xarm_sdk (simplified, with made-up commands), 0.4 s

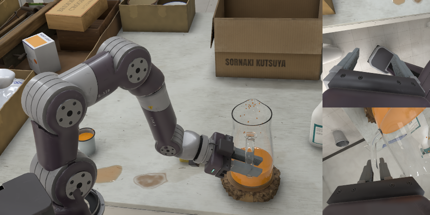R -11 -629 160, -54 -73 -42, 70 -66 26, 21. L 339 1 187, 6 -43 -90, -92 -38 12, 94. Camera -682 -25 993, 72 -39 -58, -53 -84 -10
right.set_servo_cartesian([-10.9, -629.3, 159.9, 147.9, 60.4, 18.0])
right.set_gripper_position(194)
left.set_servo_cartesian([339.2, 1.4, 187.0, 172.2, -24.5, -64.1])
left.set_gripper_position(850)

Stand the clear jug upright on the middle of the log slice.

right.set_servo_cartesian([-10.7, -628.6, 155.5, 147.9, 60.2, 18.4])
right.set_gripper_position(394)
left.set_servo_cartesian([339.0, 2.6, 187.1, 172.2, -24.6, -64.1])
